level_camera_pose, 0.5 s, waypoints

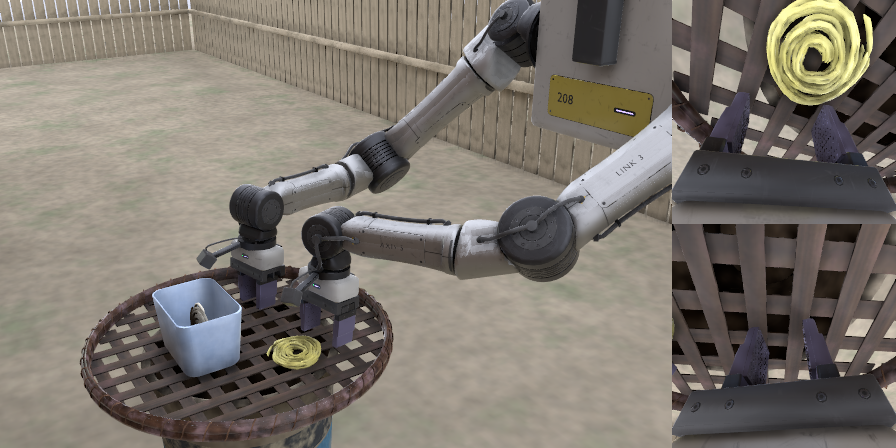R -162 609 1147, -5 100 -6, -70 0 71, 38. L -32 608 1022, -7 100 -6, -70 0 71, 67. Camera 1052, -1 38 93, 100 3 0
R460652537495600494430500571038 L492652506493600494430500571067

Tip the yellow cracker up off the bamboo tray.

R469653525498600498456501590038 L487652488486599494457499590045
